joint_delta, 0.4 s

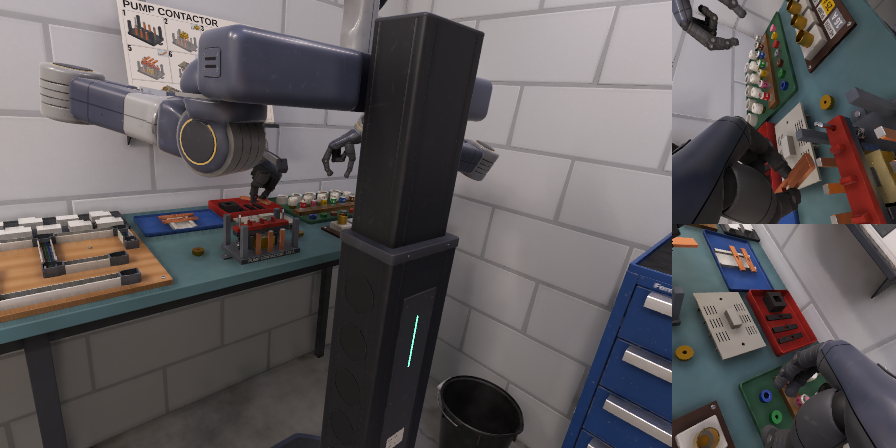R joints 89 83 -68 113 100 -76 -12, 400 -305 181, 0 0 -100, 82 58 0, 37, tips 15 21 124, 24 73 126, 6 73 125, -10 40 66, -22 39 59. L joints 28 98 -91 128 55 -63 31, 369 -12 133, 41 12 -90, -30 95 0, 3, tips 15 -34 124, 16 -60 126, 7 -45 63, -10 -43 56, -22 -42 51. Torso joints 538. Base. Camera -472 450 390, 71 -63 -31, -63 -77 9

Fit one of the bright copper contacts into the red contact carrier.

R499501501500500500500501t500499500i500500500m500500500r500500500l500500500 L488494485520529584395497t501484495i503515494m500500500r500500500l500500500 B500500500
